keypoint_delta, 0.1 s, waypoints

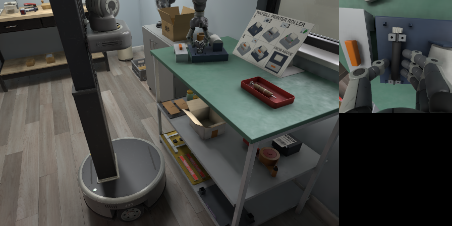R 170 510 1509, 0 100 0, 100 0 7, 32, tips 0 -29 175, 30 26 178, 0 27 178, -30 27 178. Base. Camera 1478, -2 57 82, 100 3 0

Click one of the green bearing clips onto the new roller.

R500495500496499500505499500t500499500i500500500m500500500r500500500
